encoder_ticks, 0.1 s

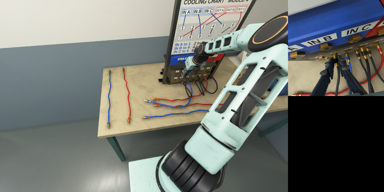R joints 56 47 37 91 -27 29 -11, 611 -280 125, 42 -1 -91, -1 -100 0, 15. Torso joints 409. Base. Head -9 50. Camera -9 123 690, 63 -10 -77, -16 -99 0
2687,2577,2472,3085,1738,2383,1920,15,409,0,0,2048,1942,2622

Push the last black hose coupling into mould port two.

2674,2591,2470,3066,1733,2353,1924,0,409,0,0,2048,1943,2622
